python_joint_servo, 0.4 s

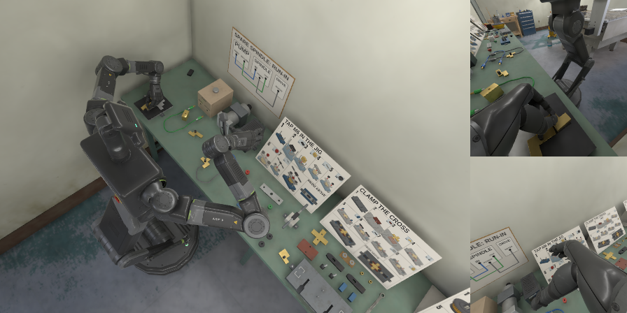R joints 89 55 -51 136 -124 103 -52, 432 -186 1304, 58 51 -64, 68 -73 4, 96, tips 15 -12 123, 21 106 124, 4 106 125, -13 107 122, -28 104 102. L joints 84 57 -123 58 138 -93 -102, 332 444 900, -48 11 -87, 19 98 2, 0, tips 19 -36 124, 16 -57 126, 7 -45 63, -11 -42 56, -22 -42 51. Torso joints 378. Base. Camera -118 -579 2282, 39 29 -87, 74 -67 10
right.servo_j([1.562, 0.954, -0.884, 2.366, -2.166, 1.790, -0.902])
right.gripper.move(0.096)
right.move_thumb(0.015, -0.012, 0.123)
right.move_index(0.021, 0.106, 0.124)
right.move_middle(0.004, 0.106, 0.125)
right.move_ring(-0.013, 0.107, 0.122)
right.move_little(-0.028, 0.104, 0.102)
left.servo_j([1.463, 0.989, -2.143, 1.010, 2.402, -1.615, -1.785])
left.gripper.move(0.000)
left.move_thumb(0.019, -0.036, 0.124)
left.move_index(0.016, -0.057, 0.126)
left.move_middle(0.007, -0.045, 0.063)
left.move_ring(-0.011, -0.042, 0.056)
left.move_little(-0.022, -0.042, 0.051)
torso.move(0.378)
base.move(0.000, 0.000, 0.000)

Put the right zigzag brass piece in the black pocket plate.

right.servo_j([1.562, 0.952, -0.885, 2.365, -2.166, 1.791, -0.901])
left.servo_j([1.433, 0.997, -2.097, 1.000, 2.378, -1.625, -1.786])
left.move_thumb(0.018, -0.052, 0.118)
left.move_index(0.019, -0.039, 0.119)
left.move_middle(0.006, -0.045, 0.064)
left.move_ring(-0.011, -0.043, 0.056)
left.move_little(-0.022, -0.041, 0.051)
